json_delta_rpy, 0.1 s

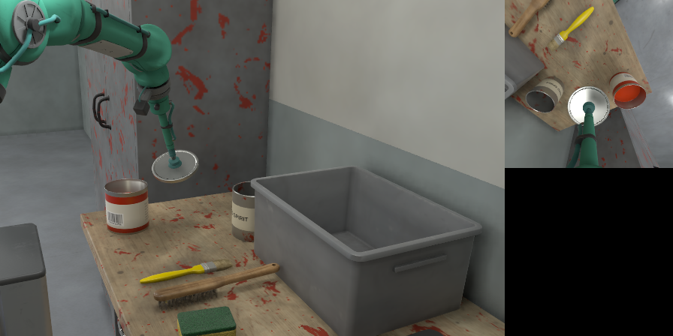R 525 -448 1085, 30 -28 -91, 44 89 -13, 0. Camera -597 -91 1468, 85 -43 -31, -44 -90 3

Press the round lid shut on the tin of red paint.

{"arm": {"position": {"x": 8.8, "y": 8.9, "z": -5.0}, "rotation": {"roll": 2.0, "pitch": 0.8, "yaw": 0.4}}}
